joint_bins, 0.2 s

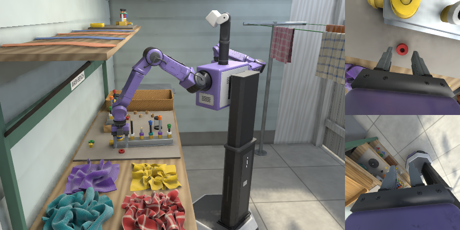R joints 141 94 59 117 42 140 43, 383 -430 272, 0 0 -100, -95 -32 0, 33. L joints 149 43 -50 99 11 -35 86, 277 633 56, 0 0 -100, -63 -77 0, 50. Torso joints 812. Base. Camera -924 1494 749, 64 -69 -33, -73 -68 0

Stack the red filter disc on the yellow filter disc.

128 127 128 128 129 128 129 90 119 136 134 122 127 133 128 134 128 128 128 128
